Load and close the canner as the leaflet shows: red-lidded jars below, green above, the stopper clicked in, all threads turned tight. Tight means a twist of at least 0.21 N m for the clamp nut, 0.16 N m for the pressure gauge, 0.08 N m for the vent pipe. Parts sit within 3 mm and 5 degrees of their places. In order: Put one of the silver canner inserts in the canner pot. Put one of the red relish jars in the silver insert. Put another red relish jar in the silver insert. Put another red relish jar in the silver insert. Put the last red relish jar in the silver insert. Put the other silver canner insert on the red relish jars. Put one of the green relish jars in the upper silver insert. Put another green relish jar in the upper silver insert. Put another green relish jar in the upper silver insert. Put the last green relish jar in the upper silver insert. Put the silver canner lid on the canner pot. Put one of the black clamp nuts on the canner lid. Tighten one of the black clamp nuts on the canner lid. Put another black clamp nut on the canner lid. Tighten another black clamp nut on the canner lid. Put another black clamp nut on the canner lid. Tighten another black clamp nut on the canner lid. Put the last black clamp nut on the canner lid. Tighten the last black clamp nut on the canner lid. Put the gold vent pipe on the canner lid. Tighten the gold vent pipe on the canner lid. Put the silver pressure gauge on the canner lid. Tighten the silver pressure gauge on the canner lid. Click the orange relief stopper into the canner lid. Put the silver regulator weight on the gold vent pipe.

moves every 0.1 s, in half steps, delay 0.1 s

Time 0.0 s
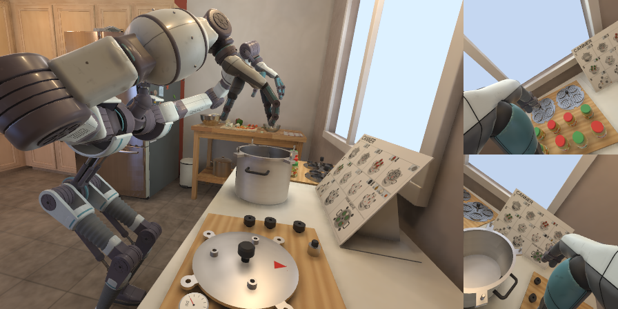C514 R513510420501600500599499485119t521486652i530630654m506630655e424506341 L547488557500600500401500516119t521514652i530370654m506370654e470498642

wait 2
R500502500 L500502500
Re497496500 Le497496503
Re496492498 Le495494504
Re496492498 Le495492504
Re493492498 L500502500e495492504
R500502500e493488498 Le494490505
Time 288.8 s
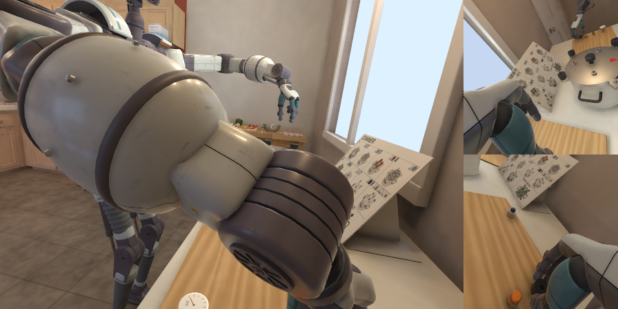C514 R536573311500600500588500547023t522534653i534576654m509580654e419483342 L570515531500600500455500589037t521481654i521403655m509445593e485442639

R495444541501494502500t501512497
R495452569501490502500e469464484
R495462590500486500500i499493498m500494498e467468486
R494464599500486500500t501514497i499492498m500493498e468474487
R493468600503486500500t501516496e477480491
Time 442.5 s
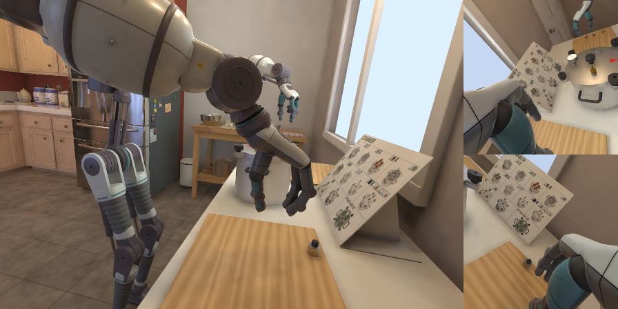C514 R528551354499600500599501513040t521527654i534588654m509588654e395460333 L569515531500600500455500589037t521481654i521403655m509445593e485442639

R493530399499496498500e494510500
R492536400500494500500e503514500
R493532401500494500500e506516500
R493530404499496498500e511518501
R495530413499496498500e514518504
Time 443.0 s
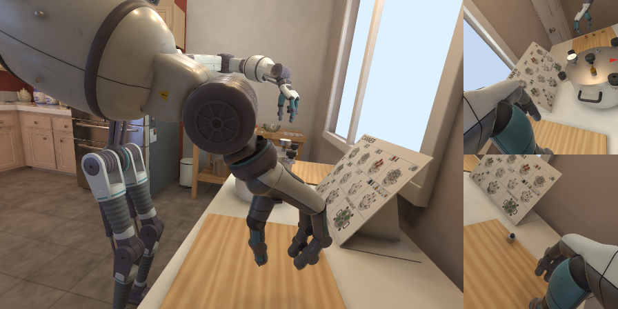C514 R526559326500600501598500518040t521527654i534588654m509588654e396464333 L569515531500600500455500589037t521481654i521403655m509445593e485442639

R497528424499496498500
R496534449
R496540470
R500532487
R500522497
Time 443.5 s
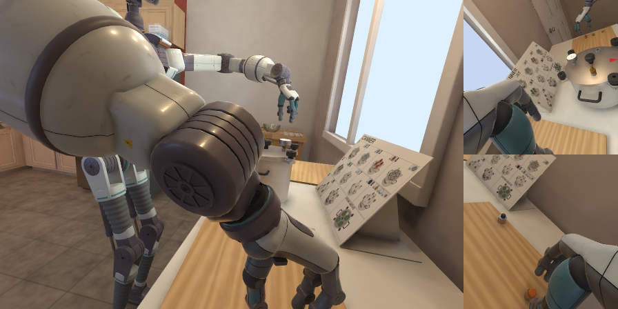C514 R525568314500600500598500520040t521527654i534588654m509588654e400469335 L570515531500600500455500589037t521481654i521403655m509445593e485442639

R498514501
hold
hold
R501508502t500503500i500499500m500498500
R502518506t500506500i500496500m500495500
R502524506t500506500i500496500
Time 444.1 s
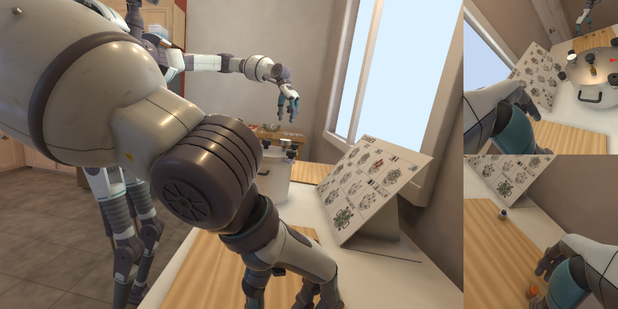C514 R525571314500600500598500520038t521529654i534588654m509587654e401471335 L569515531500600500455500589037t521481654i521403655m509445593e485442639

R501522502t500506500i500496500m500495500
R499518498t500505500i500496500m500495500
R499512498i500496500
R500508500t500503499i500499500m500499500
Rt500509497i499496499m500496498
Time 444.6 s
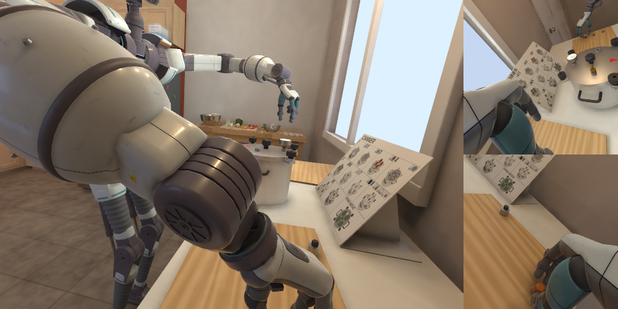C514 R525576314500600500598500520023t522537654i534581654m509579654e402473335 L569515531500600500455500589037t521481654i521403655m509445593e485442639

Rt500499500i500498500m501500500
Rt500497501
Rm500502501
Rt500500501m500499500
Rt500505500i500496500m500495500
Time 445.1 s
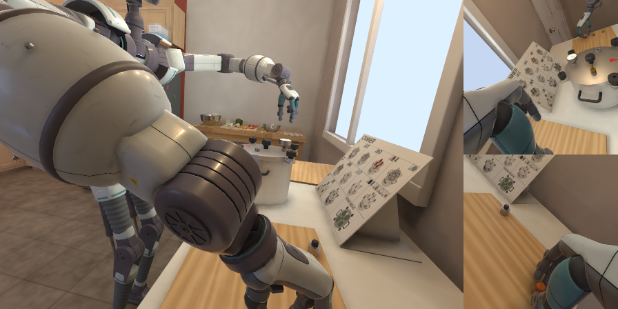C514 R525576314500600500598500520021t522537654i534579654m509579654e402473335 L569515531500600500455500589037t521481654i521403655m509445593e485442639

Rt500506500
Rt500506499i500495500m500495500
Rt500505500i500495500m500495500
Rt499500500i500495500m499500500
Ri500495500m500501500
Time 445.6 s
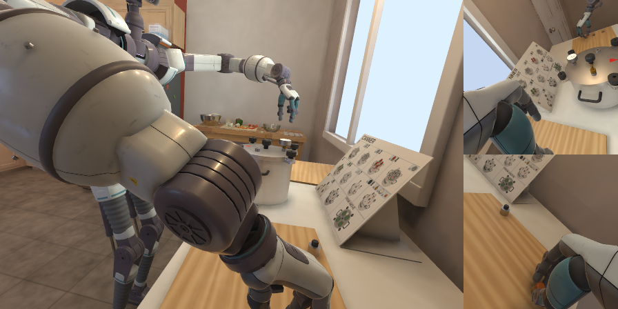C514 R525576314500600500598500520010t522542654i534572655m509574655e402473335 L569515531500600500455500589037t521481654i521403655m509445593e485442639

Ri500495500
Ri500497500
Rt501506498i499499499m500497499
Rt501510498i499499499m499496499
Rt501508498
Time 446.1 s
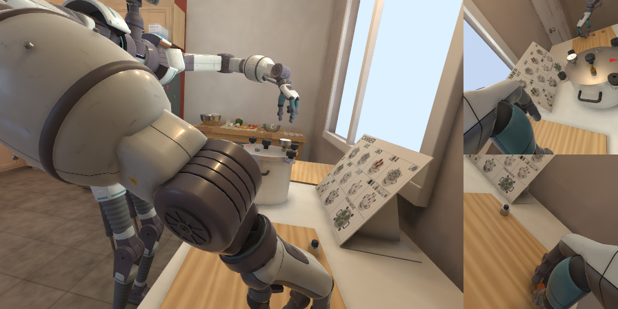C514 R525576314500600500598500520008t521543653i534570655m509574655e402473335 L569515531500600500455500589037t521481654i521403655m509445593e485442639

R500498500t501507498i499497499m500496498
R500492500t501508498i499496499
R500486500i499496498
R500480500e497486497
R500476503e497482497
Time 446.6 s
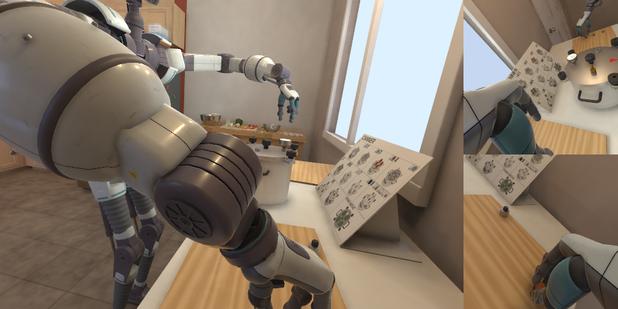C514 R525574315500600500598500520007t521544653i533570654m509574654e402471335 L569515531500600500455500589037t521481654i521403655m509445593e485442639

R501466510
R501458523
R499460548
R499462574
R501464588501498502500
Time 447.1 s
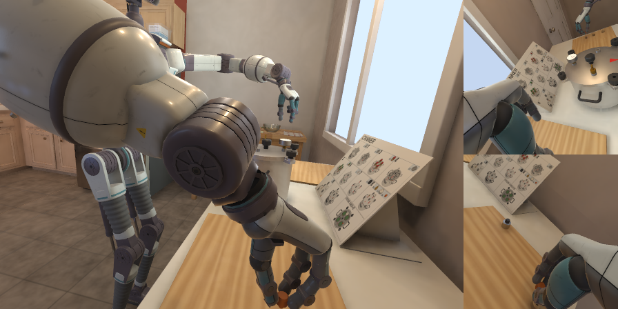C514 R525563325500600500598500520007t521544653i533570654m509574654e397466334 L569515531500600500455500589037t521481654i521403655m509445593e485442639

R503468597t501509497i499495499m499495498
R503470600t501510497m499494498e490478498
R501466598500500500500t501511496e493478498
R501466598i499494498e497484500
R500466599e503488500
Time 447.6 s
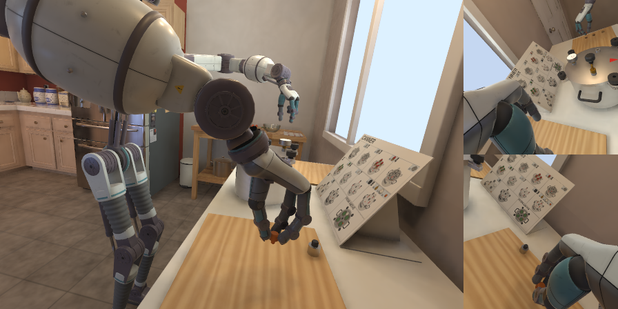C514 R526554351500600499598500520006t522545653i533570655m509574655e394461333 L570515531500600500455500589037t521481654i521403655m509445593e485442639

R500468599t500510497e508490501
R500470599e511492501
R504466598e518490503
R501466598
R501468598
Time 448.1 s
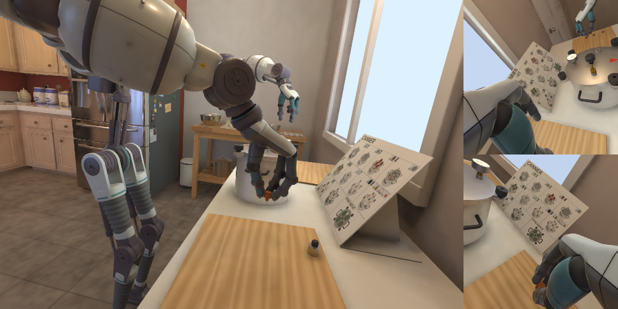C514 R526545378500600500598500520006t521544653i533569654m509574655e397458334 L570515531500600500455500589037t521481654i521403655m509445593e485442639

R501468598
R501466598e538488508
R501468598501498502500e545484510
R501468598e549486511
R501468598e555488516
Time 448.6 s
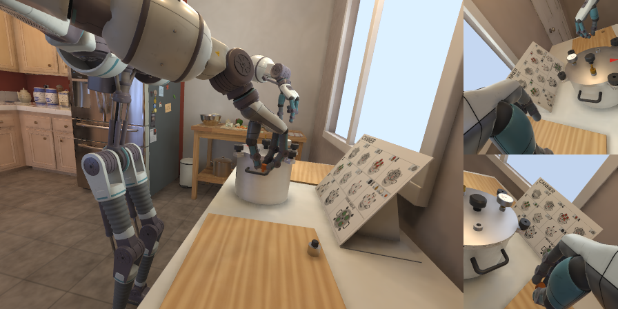C514 R526536406500600500598500521006t521544653i533569654m509574655e408455336 L569515531500600500455500589037t521481654i521403655m509445593e485442639

R501466598e557486518
R501466598500500500500
R501470598498500501500
R502470595
R502472587e562482527
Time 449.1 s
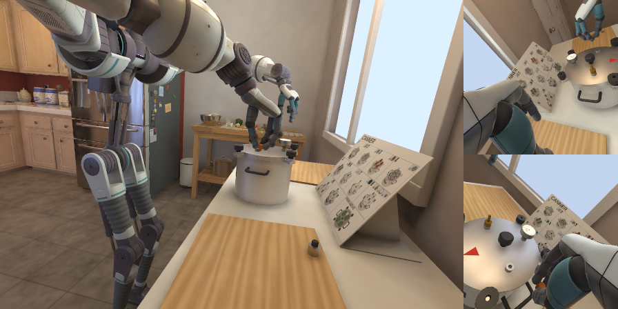C514 R527527432500600500598500521006t521544653i533569654m509574655e425452342 L569515531500600500455500589037t521481654i521403655m509445593e485442639

R502480574e554482527
R501498554e542494522
R500518534t500508498i499496498
R497528515t500507499m500495498
R500520503
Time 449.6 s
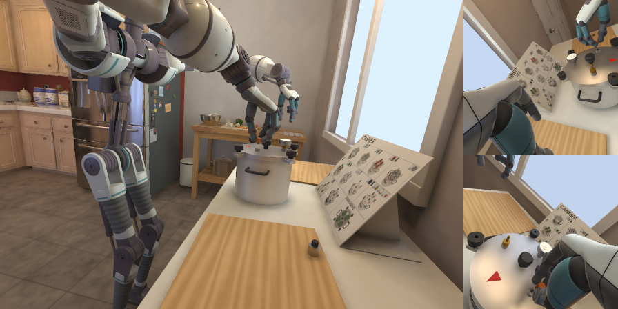C514 R527528446499600500598501521007t521544653i533569654m509574655e435451347 L569515531500600500455500589037t521481654i521403655m509445593e485442639

R500510500t500507498i500497499m500496498
R500504500
hold
hold
R500504503499500496500
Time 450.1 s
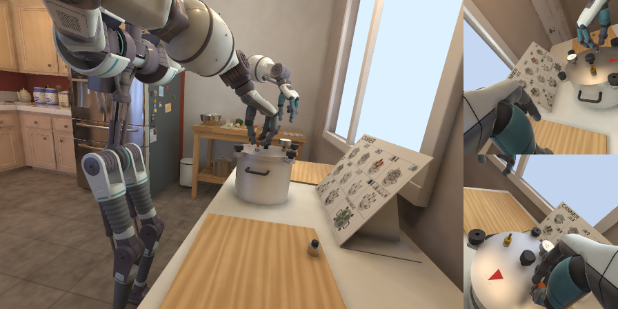C514 R527530446499600500598501521007t521544653i534569654m509574654e435452347 L569515531500600500455500589037t521481654i521403655m509445593e485442639

R500506506498500494500
R498508504
R498510501499500498500
R500514500
R500514500
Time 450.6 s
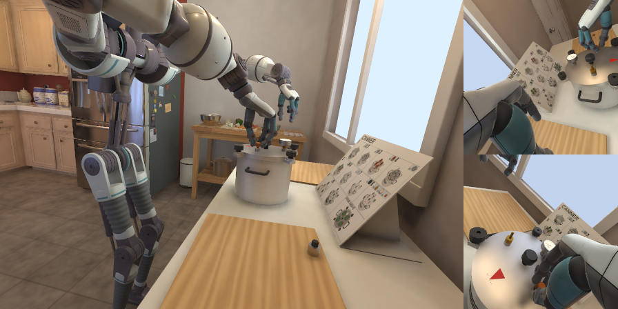C514 R527532446502600499598498521007t521544653i534569654m509574654e436454347 L569515531500600500455500589037t521481654i521403655m509445593e485442639

R500508500
hold
Rt501509498i499497499m500495498
Rt501510497i499496499
R500504500t501513496i499495498m500493497
R500508500t501517494i498493497m499491496
R500514500i498492497
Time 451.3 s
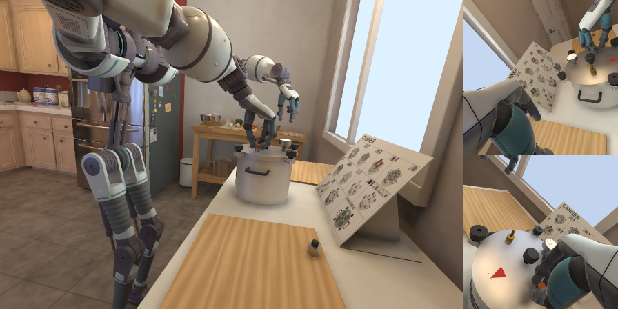C514 R527533446503600499598498521006t521545653i534568654m509573654e436455347 L569515531500600500455500589037t521481654i521403655m509445593e485442639

R500518500
R502524499i499493498
R502528499t502517495e506506500
R500530497t503518494
R502526499
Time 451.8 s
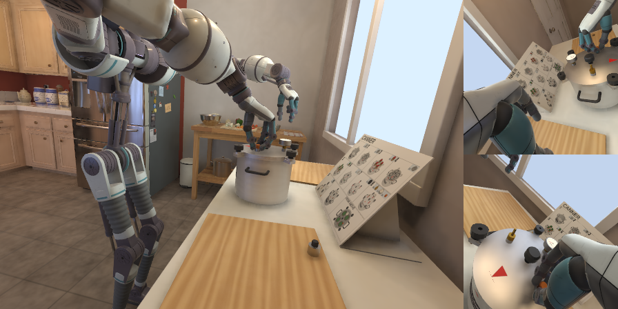C514 R527535447503600499598497521003t520545653i533565653m508573653e437455347 L569515531500600500455500589037t521481654i521403655m509445593e486442639

hold
hold
hold
R502512499
R502504499
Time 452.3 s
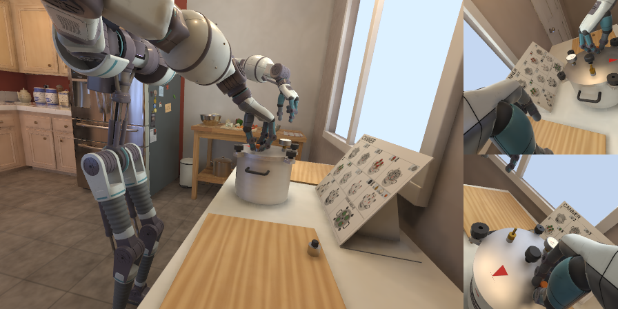C514 R527535447503600499598497521003t521545652i533565653m508573653e437455347 L569515531500600500455500589037t521481654i521403655m509445593e485442639

R502498499
R502494499
R502494499
hold
hold
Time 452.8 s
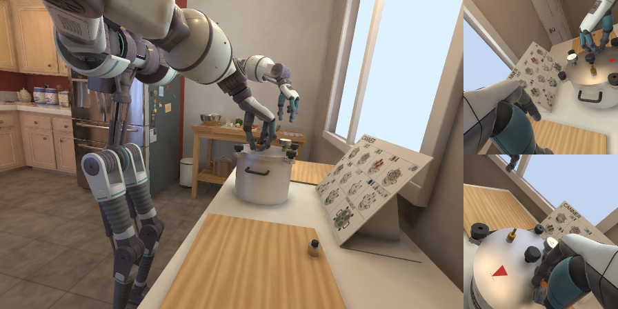C514 R527534447502600499598498521004t521545653i534566653m508574654e436455347 L570514531500600500455500589037t521481654i521403655m509445593e485442639

hold
R502494499t501513496i499496498m500493497
R502492499t500504499i500499499m500498499
Rt500499500i500501500m500501500
hold
R502494499t500499500
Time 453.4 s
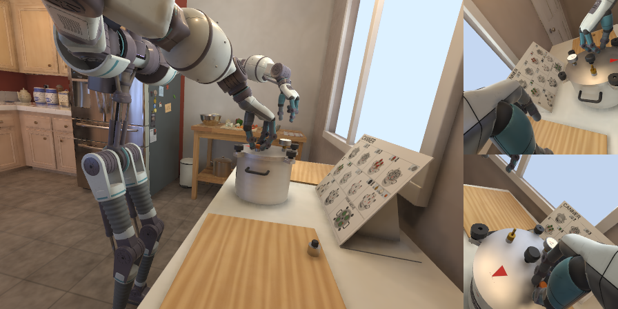C514 R527534447502600499598498521008t521543653i534568654m508576654e436455347 L570514531500600500455500589037t521481654i521403655m509445593e485442639

R502494499i500501500m500501500
R502482499t500498500i500502500m500503500
R502468499t500493500i500510500m500507500
R502452493t500489500i499516500m500510500e490472498
R506446479500498500500t500488500i500516501m500511500e481468493
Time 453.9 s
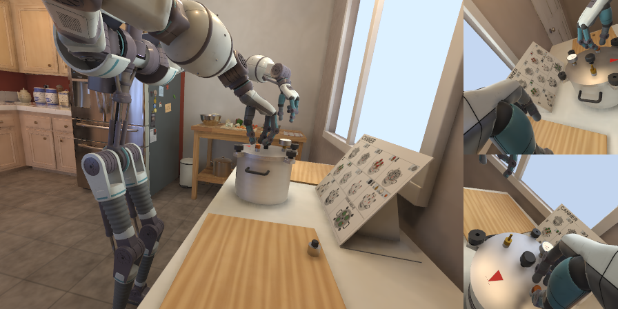C514 R527527446503600499598498521023t521537653i534577654m508582654e435451346 L570515531500600500455500589037t521481654i521403655m509445593e485442639

R520470449500494500500t500491500i500511501e466482484
R531506419500490503500m501504500
R537522404501488502500m501500500
R538530403501490502500
R535542408501490502500e474514488
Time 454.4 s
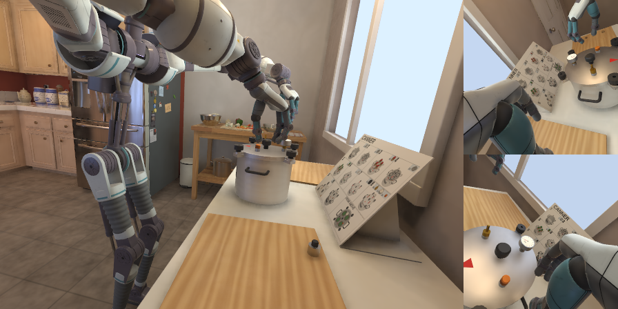C514 R535526425502600499596499529040t521528653i534588655m509589654e425451342 L569515531500600500455500589037t521481654i521403655m509445593e485442639

R533552415501490502500e482514491
R533556418500492500500e488518495
R534556416500492500500e492520496
R533556415502490499500e499520498
R531560416502490499500
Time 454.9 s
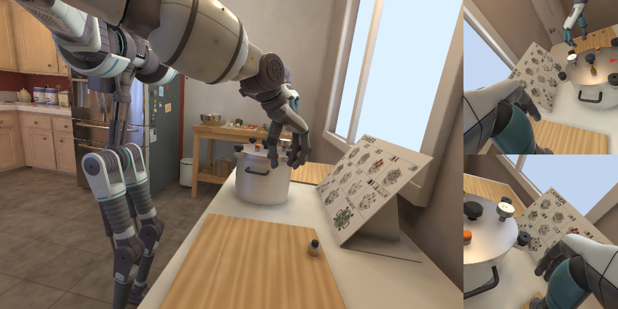C514 R544541402501600500592500538040t521528653i534588655m509589654e422456340 L569515531500600500455500589037t521481654i521403655m509445593e485442639

R533558415500490500500
R534554416500490500500
R533554418500492500500
R531556419500492500500
R529552426499492498500e522534513
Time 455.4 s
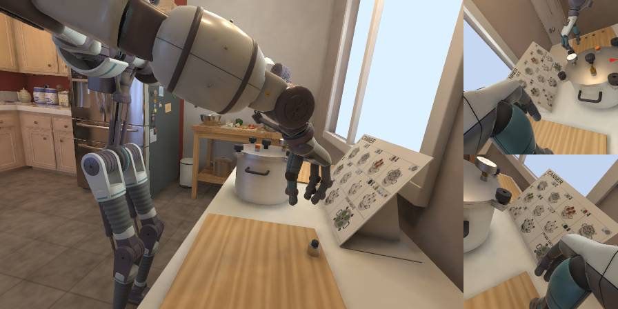C514 R553556379500600500589500546040t521528653i534588655m509589654e426466342 L569515531500600500455500589037t521481654i521403655m509445593e485442639

R525548437499492498500e522532513
R518542456e517530511
R506548476500498500500e515528508
R505534491
R500524497
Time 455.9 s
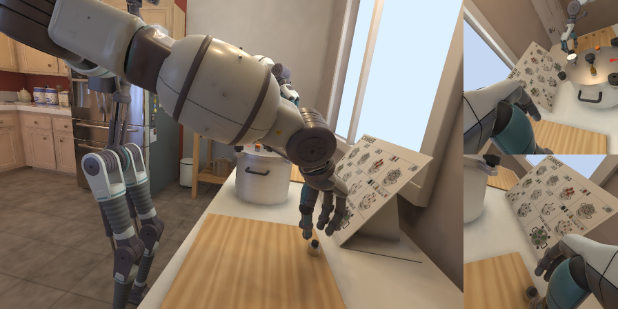C514 R557569369500600501587500550040t521528653i534588655m509589654e431473345 L570515531500600500455500589037t521481654i521403655m509445593e485442639

R500512500497500500500
hold
hold
hold
R501512504t500502500i500498500m500499500
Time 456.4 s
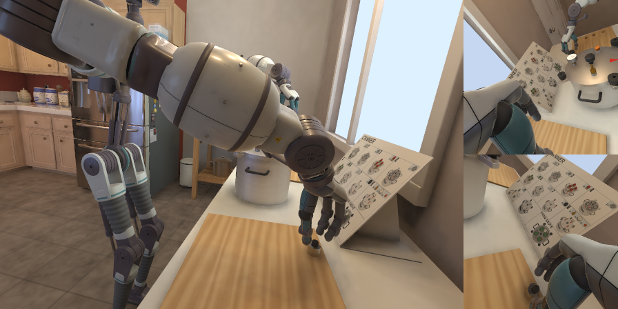C514 R557570368500600500587500550040t521528653i534588655m509589654e431474345 L569515531500600500455500589037t521481654i521403655m509445593e485442639

R502524506
R502530506t501508499i499496499m499496499
R501528502t501500500i500499500m499500500
R499522498t500499500m500499500
R499518498
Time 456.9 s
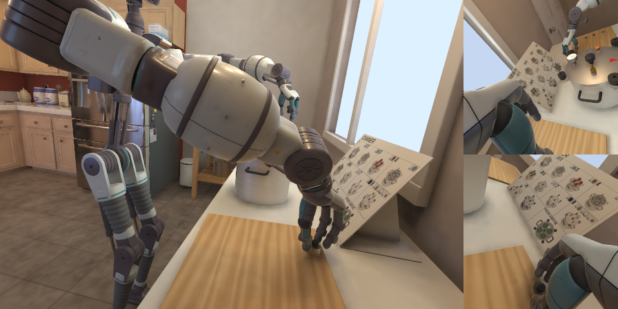C514 R557577369500600500587501550035t522531653i534586655m509587654e433478347 L570515531500600500455500589037t521481654i521403655m509445593e485442639

hold
hold
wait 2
Rt500501500i500498500m500499500
Rt500504500i500495500m500496500
R500500500i500495500
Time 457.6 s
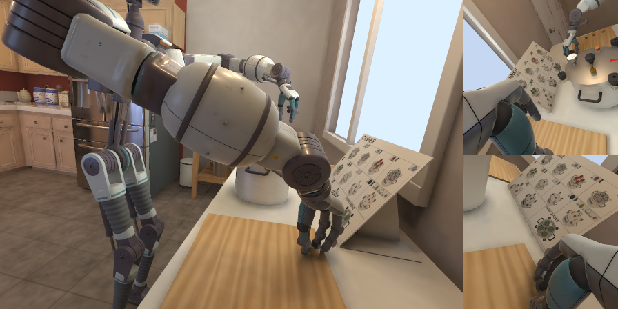C514 R557578369500600500587500550034t522530653i534585655m509586654e433478347 L569515531500600500455500589037t521481654i521403655m509445593e485442639

Rt500504500i500494500m500496500
Rt500503500i500494500m500496500
Rt500503500i500494500m500496500
Rt500503500i500494499m500496500
Rt500499500i500494499m500496500
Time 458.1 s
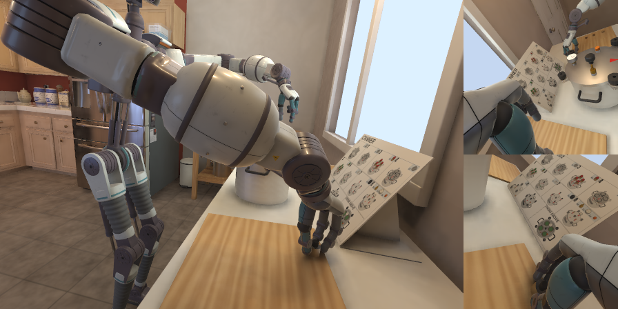C514 R557578369500600500587500550022t522535653i534576655m509579654e433478347 L569515531500600500455500589037t521481654i521403655m509445593e485442639

Ri499499500m500496500
Rt500503500i499499500m500500499
Rt501511498i499498499m500499499
Rt501515496i499495498m500497498
R500498500t501510497m500497499
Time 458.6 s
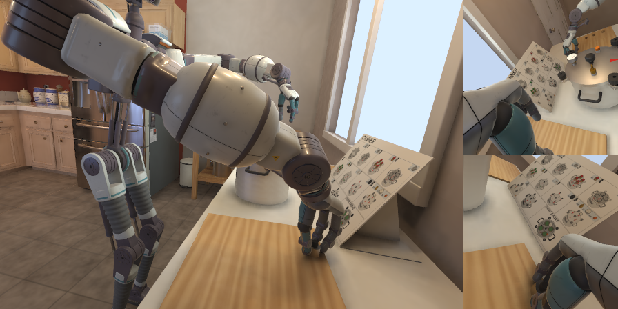C514 R557578369500600500587500550019t522536653i534574655m509578654e433478347 L569515531500600500455500589037t521481654i521403655m509445593e485442639

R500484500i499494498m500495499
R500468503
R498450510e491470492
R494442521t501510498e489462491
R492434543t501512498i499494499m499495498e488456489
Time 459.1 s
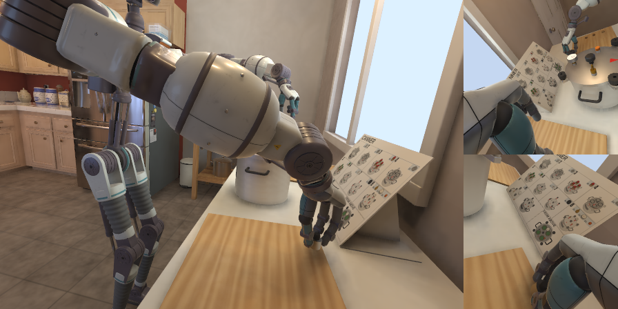C514 R557570371500600500587500550018t522537653i534574654m509577654e431472345 L570515531500600500455500589037t521481654i521403655m509445593e485442639

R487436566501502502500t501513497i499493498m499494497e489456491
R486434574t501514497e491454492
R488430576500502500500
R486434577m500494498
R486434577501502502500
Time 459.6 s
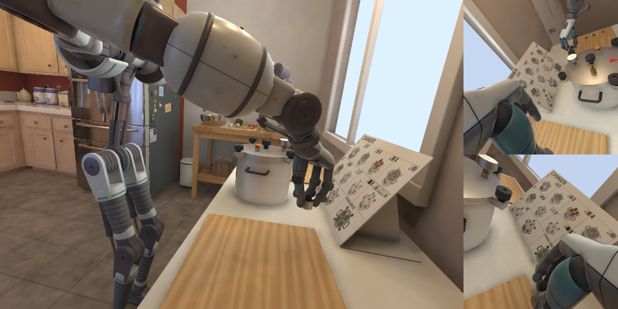C514 R554552389500600499588500548016t522538653i534572654m509578654e429461343 L569515531500600500455500589037t521481654i521403655m509445593e485442639

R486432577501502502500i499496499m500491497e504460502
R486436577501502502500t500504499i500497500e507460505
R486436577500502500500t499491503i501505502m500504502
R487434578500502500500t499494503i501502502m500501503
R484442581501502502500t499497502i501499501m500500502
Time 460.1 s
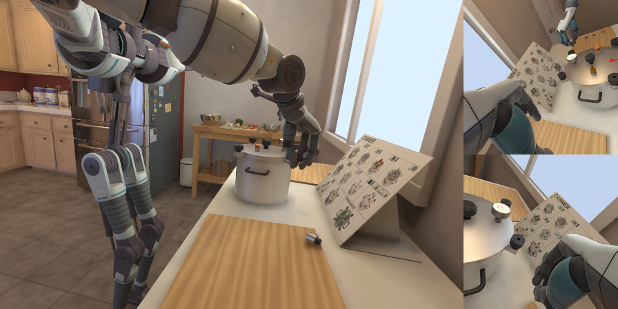C514 R550534410501600500589499546003t522546652i533568654m509572653e430451344 L570515531500600500455500589037t521481654i521403655m509445593e485442639

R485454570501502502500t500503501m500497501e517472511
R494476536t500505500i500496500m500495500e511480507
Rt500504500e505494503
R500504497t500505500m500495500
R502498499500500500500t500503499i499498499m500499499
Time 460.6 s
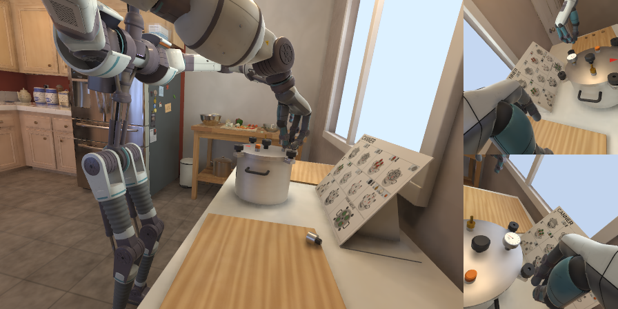C514 R548526422500600500589500545000t522549653i534565655m509567654e433447346 L569515531500600500455500589037t521481654i521403655m509445593e485442639

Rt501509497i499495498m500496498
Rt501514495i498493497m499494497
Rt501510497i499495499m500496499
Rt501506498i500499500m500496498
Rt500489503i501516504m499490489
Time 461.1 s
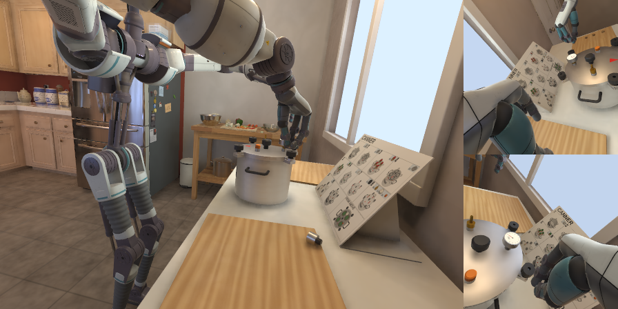C514 R548526422500600500589500545000t521553652i534564655m509564654e433447346 L569515531500600500455500589037t521481654i521403655m509445593e485442639

Rt500472505i497538505m497484468
Rt496445502i489555500m499489451
Rt499453499i491542497m501500455
Rt502468496i494524495m502505474
Rt502481496i496513496
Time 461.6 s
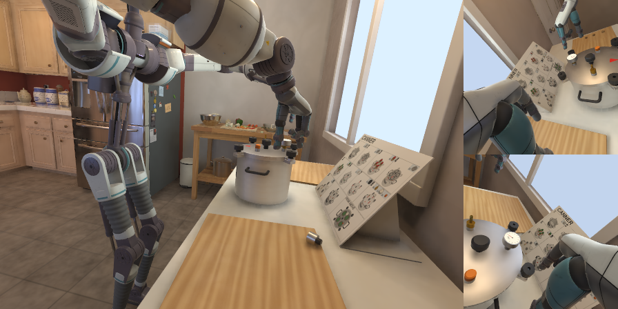C514 R548526422500600500589500545065t520500655i525620656m508552599e433447346 L569515531500600500455500589037t521481654i521403655m509445593e485442639

Rm500501497
hold
hold
hold
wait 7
R502488493501498502500t500508501i499496501
